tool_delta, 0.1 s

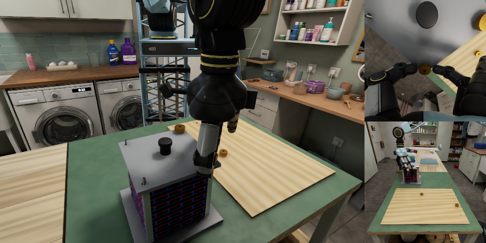R 59 239 316, 0 100 0, 31 0 95, 33, tips 0 -30 158, 30 125 157, 0 27 160, -30 124 157. Base. Camera 413, 0 44 90, 100 -1 0

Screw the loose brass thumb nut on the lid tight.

R500500500500500501496t500503500i500500500m500497500r500500500 B500500500
